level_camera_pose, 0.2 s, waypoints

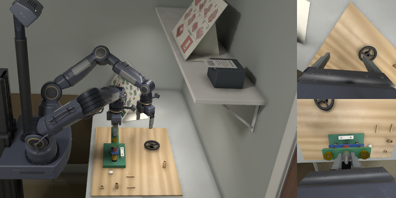R -93 1023 1559, 0 100 0, 14 0 -99, 28. L 59 1079 1764, 0 100 0, 63 0 -78, 105. Base. Camera 1190, 4 47 88, 100 -8 0
R477756640500600500514500401028 L515770691500600500563500422105 B500500500

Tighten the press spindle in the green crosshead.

R477756640500600500464500407000
